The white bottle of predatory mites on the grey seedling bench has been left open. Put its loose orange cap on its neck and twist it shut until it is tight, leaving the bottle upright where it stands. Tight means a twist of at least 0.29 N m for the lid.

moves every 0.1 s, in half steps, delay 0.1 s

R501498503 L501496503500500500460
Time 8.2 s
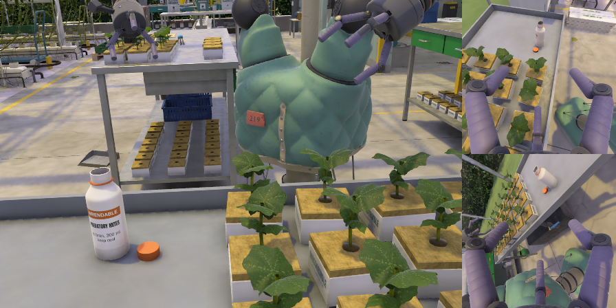C521 R441531514524554419408538498102e471438609 L547528439420556479452460579102e605433513

R500500496499498502500 L493498501491506496460
R499504487497496507500 L479500497477514492460
R495512467493490515500 L454506490454532479500
R492522446487486523500 L429512483428550465464
R490530430485482528500 L409516479411566453500
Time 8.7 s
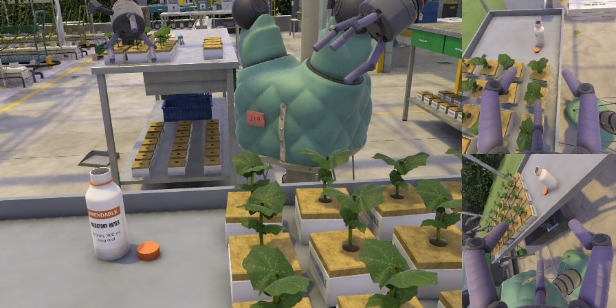C521 R441532511524554419406534494102e469439608 L543529438421558479459477588072e605433513

R489534423482480531500 L399520476404576446500
R490534421481480533500 L397520475406580440500
R490534421480480535500 L397522475410584437500
R490534421478482534500 L401522475420582440500
R490534421478482534500 L410520477431578445500
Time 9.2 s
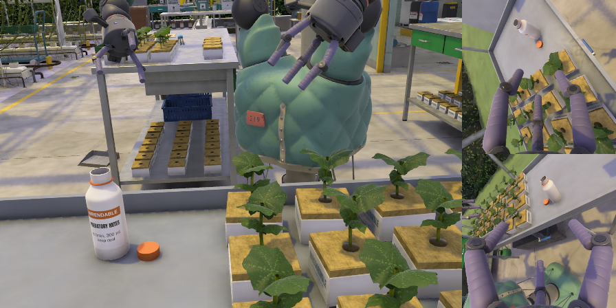C521 R439540495525549416403511478102e461447597 L522535433436574477517543589061e599435506

R490534421478484534500 L415522479440576449500
R491534422478484534500 L419522479445576451500
R491534422477486536500 L415528479448584450500
R491536422475486535500 L408534476445594447500
R491536422475486535500 L400542473441604445500
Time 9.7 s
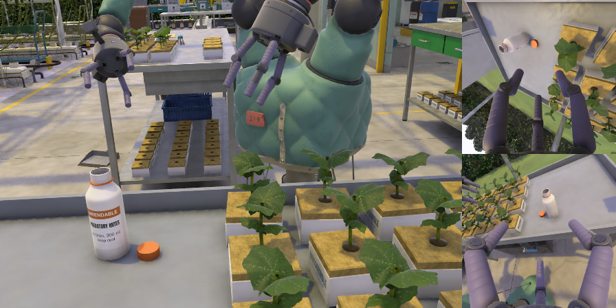C521 R436548478524541412407483466102e455458584 L504540428452585476574553540061e587438494

R491536422475486535500 L395548470438612448500
R491538422477488536500 L395556470436616452500
R493538422476488538500 L399560472437618454500
R495538423476488538500 L405568472439618455500
R495538423476490538500 L409574472442618454500
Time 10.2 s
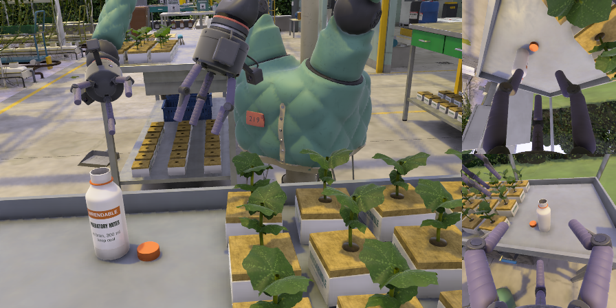C521 R435556461524533409419455462102e451472572 L483552421464589471586520453061e566447483

R495540423479490537500 L416582473443620452500
R495542423479490537500 L424588474444620449500
R496544426480490539500 L435594475446620449500
R498546427480492539500 L446600478449620448500
R502544433481494537500 L458600481452616450500
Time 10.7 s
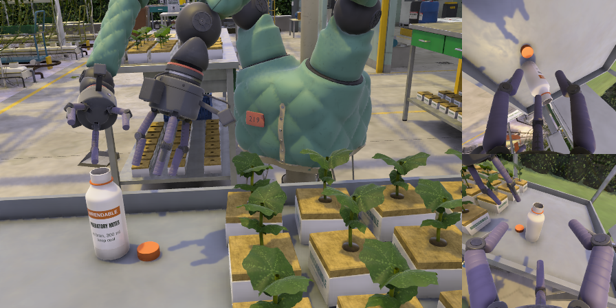C521 R433565445524525406437431465102e450487559 L466570416468589466518471406061e547462475

R505542441484494535500 L472594485457606454500
R505534454488496527500 L483578488466586463500
R503524469491496520500 L493556492475562473500
R504514482494498513500 L497532497486538483500
L500514500
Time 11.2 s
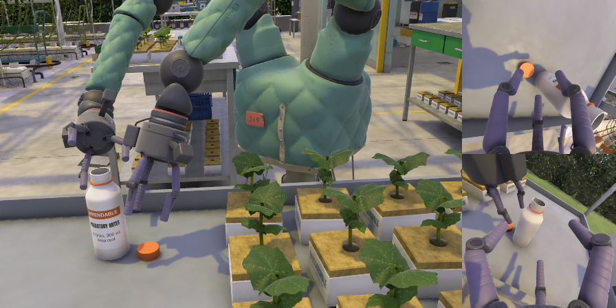C521 R434574434523521405454416470102e451501551 L460587413471588464450453427061e537476470

L502504501497508497500
hold
R502498501
hold
hold
hold
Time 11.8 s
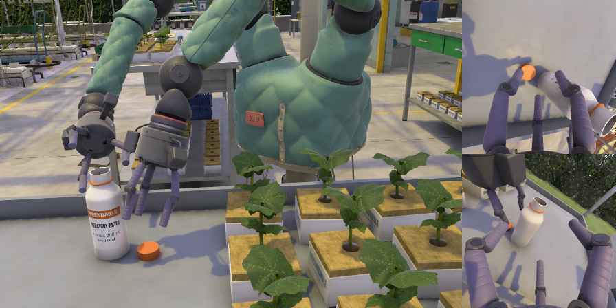C521 R434574434523521405456415471102e452503550 L460588412471588464445453431061e536478470

R501496503
hold
R501494503 L503494503
R502492505 L504492506
hold
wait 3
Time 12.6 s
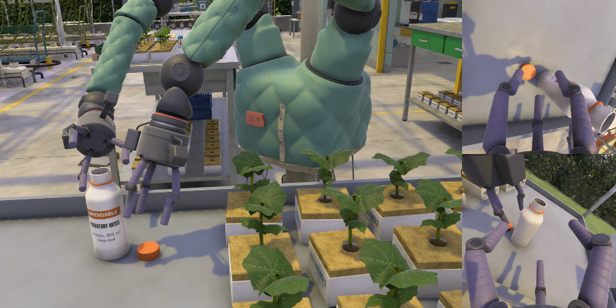C521 R434574434523521405456415471102e452502550 L461588413471588463445453431061e537477470

L501510498500502500500
L501522494500508500500
L499544488498514499500
L496556485497518501500
L493560486499516502500
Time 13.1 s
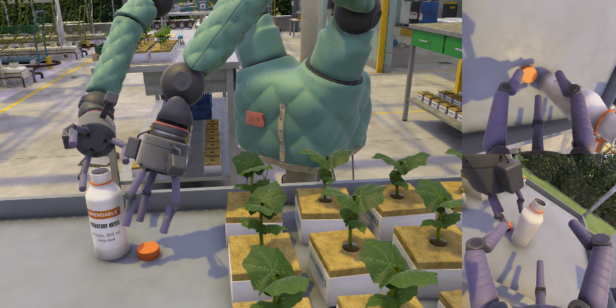C521 R434574434523521405456415471102e452502550 L460592411469588465442453434061e536480469

L493550490
L494534493
L497522497
L500512500
hold
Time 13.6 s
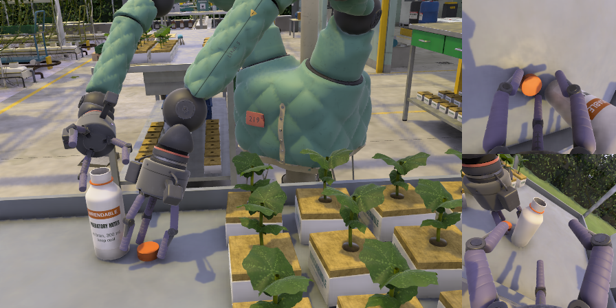C521 R434574434523521405456415471102e452502550 L459602409467588467438453437061e535489466

hold
hold
hold
L501496503498498499476
L501496503498496499500
hold
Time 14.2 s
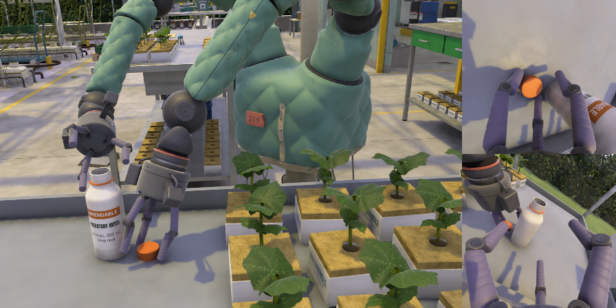C521 R434574434523521405456415471102e452502550 L459602409467588466438453437061e534490466

L501496503500498500500
hold
hold
hold
L503494503
L503480503500502500500
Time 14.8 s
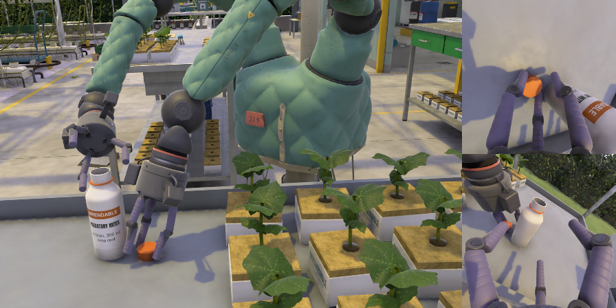C521 R434574434523521405456415471102e452502550 L459602409468588466439453436044e534490466

L505458502
L505422502
L505392502500502500500
L503372503
R502498501 L498364505
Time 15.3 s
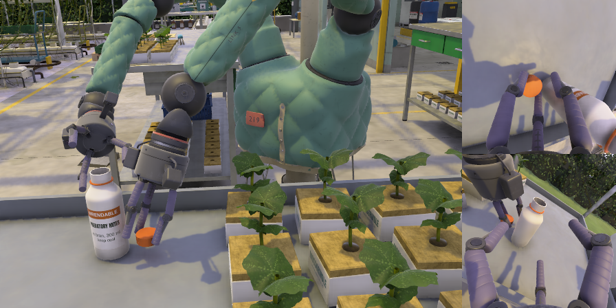C521 R434574434523521405456415471102e452502550 L459592409467588466439453437044e536482467

R505502489 L485362509
R511508476 L476366513500496500500
R517518457 L469384515500478500500
R521526444 L467406514500456500500
R522534436 L465430515500436500500
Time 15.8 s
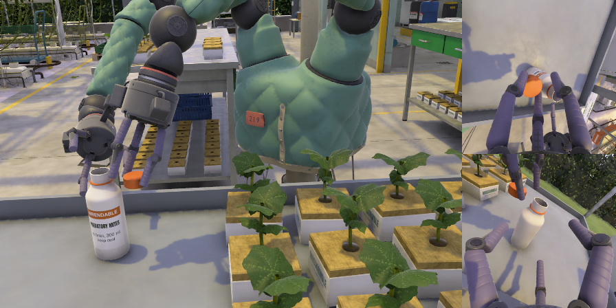C521 R435575431523521405456415470102e453505547 L456566410468588465441452435044e539467473

R522540436 L463444514500426500500
R522544437 L461454518500420500500
R520548441 L459462519500420500500
R516546450 L452482518498432499500
R514540460 L452504514498448499500
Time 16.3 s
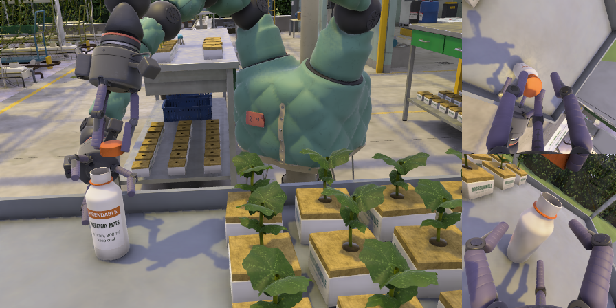C521 R440584417524521405456415470102e457518538 L448554413489588455479453414044e528469481

R508528473 L468520508498468499500
R506518483 L487524501
L502516496
hold
R504498502
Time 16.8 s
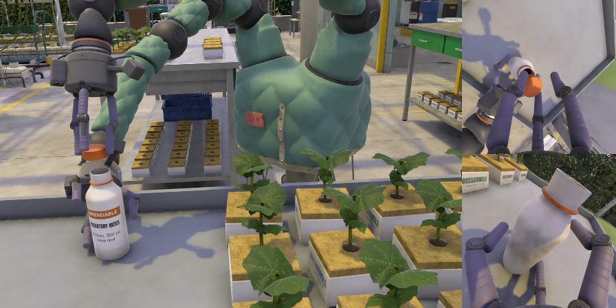C521 R441591411523521405456415471102e460528533 L442557414500588453499453412044e517480483

hold
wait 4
R503496503500500500475
hold
hold
hold
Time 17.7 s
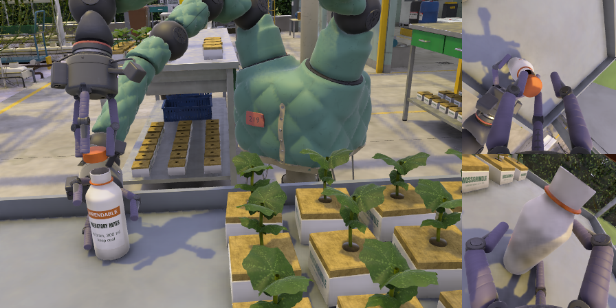C521 R441591411523521405456415471102e460528533 L442558413500588453499453412044e517480483

hold
hold
hold
R501496503500500500493
R501496503500500500504
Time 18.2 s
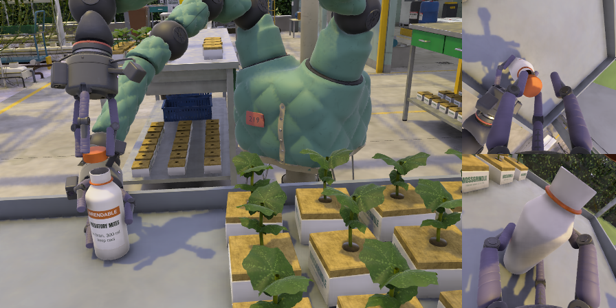C521 R441591411523521405456415471081e460528533 L442558413500588453499453412044e517480483

hold
hold
hold
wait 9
L510504498501502512500
L517512492501502522500
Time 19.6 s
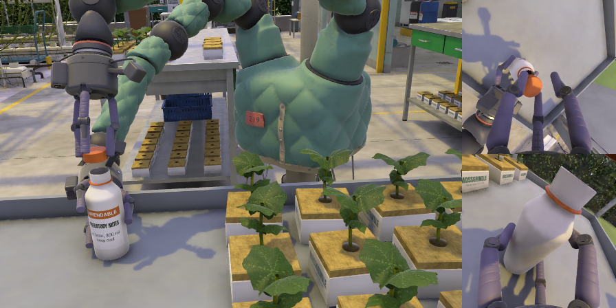C521 R441591411523521405456415470081e460528533 L442558413500588453499453412044e517480483

L518516490502502525500
L516518494501500522500
L509516500
L504514502
L499508502
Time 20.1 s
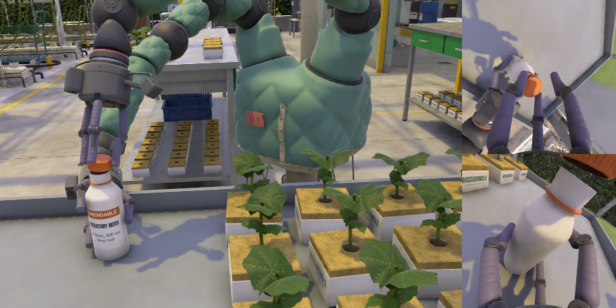C521 R441591411523521405456415470081e460528533 L445561412488588453505454412044e524475480

L497502501
L495500502
L495498502500500496500
L496500505499500488500
L497500503499500482500
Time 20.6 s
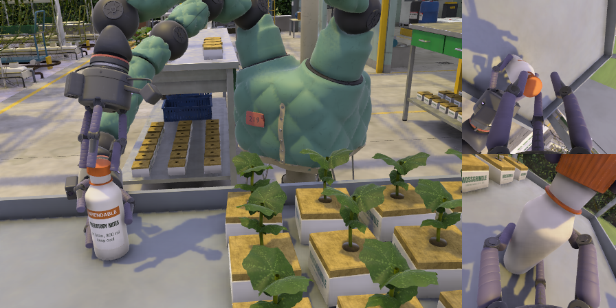C521 R441591411523521405456415470081e460528533 L444563412488588453506454412044e523476480

L498502504500500480500
L499502502499500482500
hold
hold
hold
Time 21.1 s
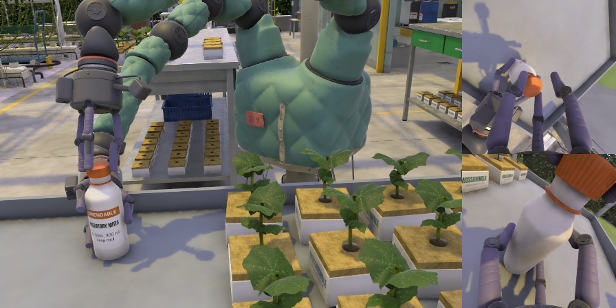C521 R441591411523521405455416470081e460528533 L443564412499588453500453412044e518483481

L503498503
L503498503
hold
hold
hold
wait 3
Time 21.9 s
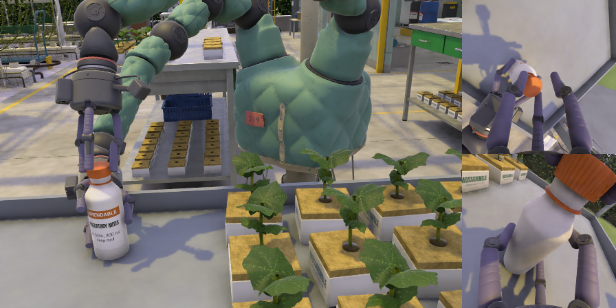C521 R441591411523521405456415470081e460528533 L443564412499588453500453412044e517483481

L502502501
L502508501500504500500
L501508503500516500500
L498504504500532500500
L497502503500554500500
L496502505500574500500
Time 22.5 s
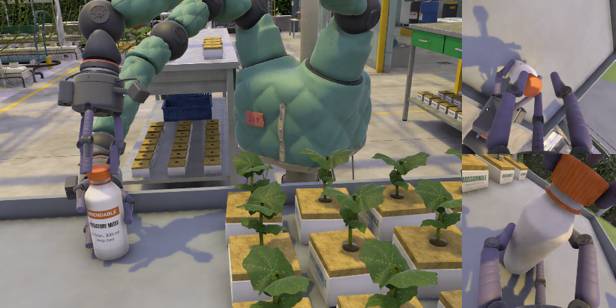C521 R441591411523521405456415470081e460528533 L443565412495588453490453412044e518482481

L495502506500588500500
L495502506499592502500
L497502507499590502500
R504496502498500499500 L496502509500586500500
L496502509500582500500
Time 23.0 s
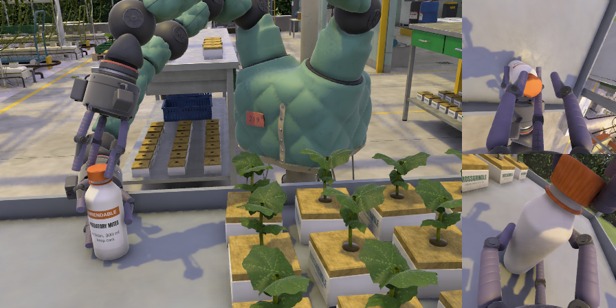C521 R441591411523522405456415470081e460528533 L442565412469588465442453433044e528474476

L496502509500580500500
L498500510499580502500
R503496503 L498500510499582502500
L500500511499584502500
L500500511500578500500
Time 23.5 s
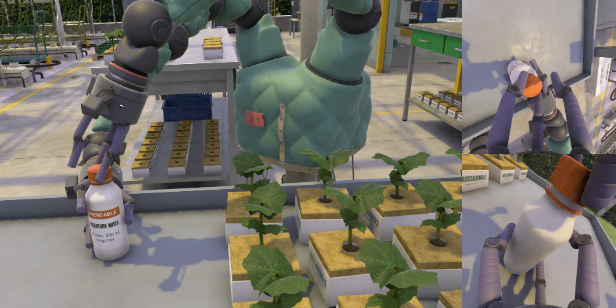C521 R441591411523522405456415470081e460528533 L441565414455588487415453475044e533476471

L500500509499566502500
L500500509499546502500
hold
L500500504
hold
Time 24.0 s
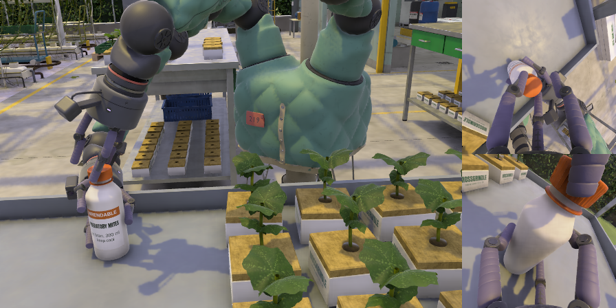C521 R441591411523522405456415470081e461528533 L441565415453588504412452507044e533483468

hold
L501500503500500500500
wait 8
L501500503500500500515
hold
hold
hold
hold
hold
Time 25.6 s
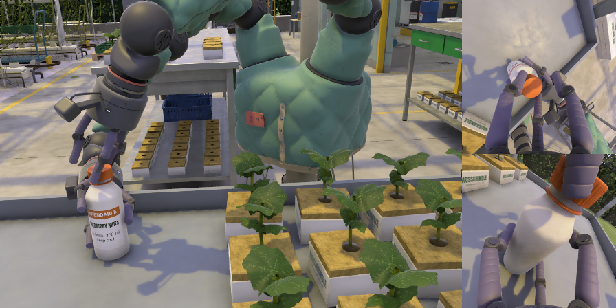C521 R441591411523521405456415471081e460528533 L441566415453588504412453507056e532483468

L501494503500494500500
L502496501500482500500
L500496500500462500500
L501494498500440500500
L502492496500426500500
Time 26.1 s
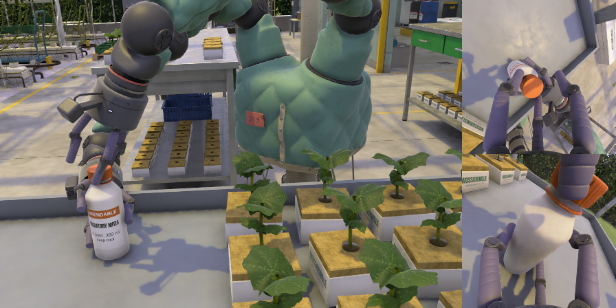C521 R441591411523521405456415471081e460528533 L441566414453588500412453499059e533481468

L503494497500422500500
L503494497500422500500
L503494497499422502500
L503494497499420502500
L503496497500420500500
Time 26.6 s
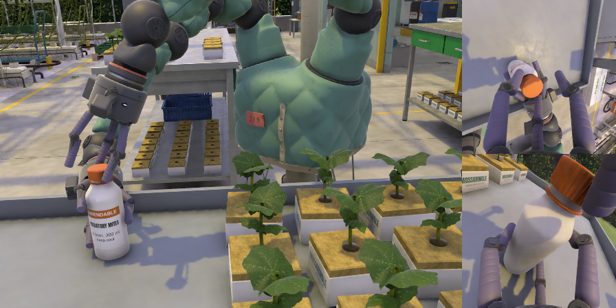C521 R441591411523521405456415471081e460528533 L442565413460588476424453455059e532474473

L506496496500414500500
L506494496500406500500
L510496498500400500500
L509496500498402499500
L509496500498420499500
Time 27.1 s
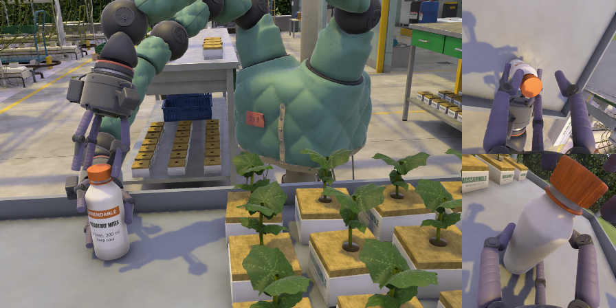C521 R441591411523521405456415471081e460528533 L442565412481589458464454419059e525477478

L506496501497442501500
L505496502497466501500
hold
L504496502500494500500
hold
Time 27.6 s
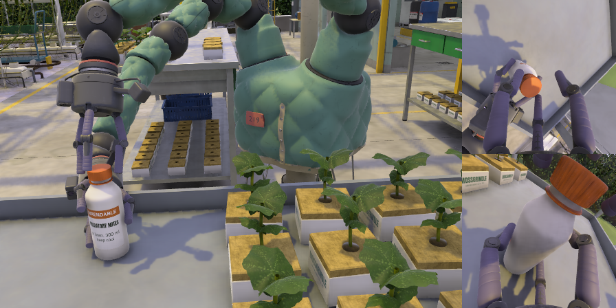C521 R441591411523521405455415471081e460528533 L443565412498588453499453412059e518483481

hold
hold
L501498503500502500477
hold
hold
L504496502500502500500
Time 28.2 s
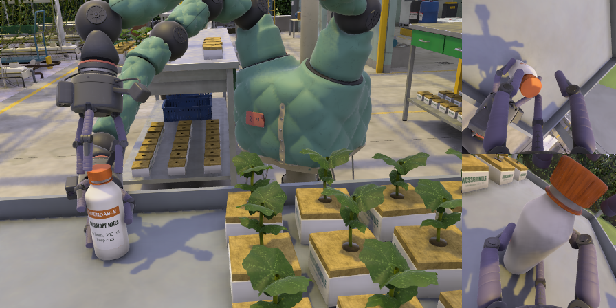C521 R441591411523521405455415471081e460528533 L443565412499588453499453412059e517484481

hold
hold
hold
L501496503500502500500
L501496503500514500500
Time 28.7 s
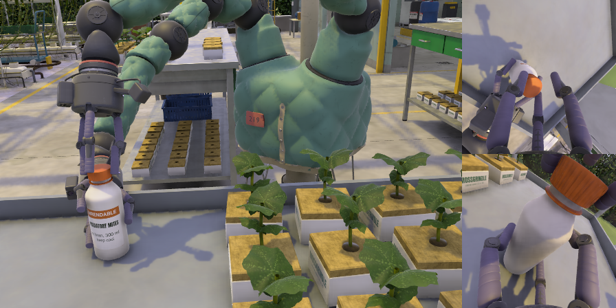C521 R441591411523521405456415471081e460528533 L443565412498588453498453412044e518483481

L499496502500528500500
L497496503500552500500
L496496505498572499500
L496496505498586499500
L495498506497592501500
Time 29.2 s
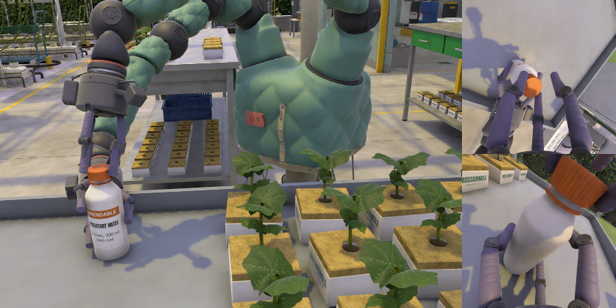C521 R441591411523521405456415471081e460528533 L443565412484588456471453416044e522479479

L495498506497588501500
L495498506497584501500
L497498507498582499500
L497498507498580499500
L499498508497580501500
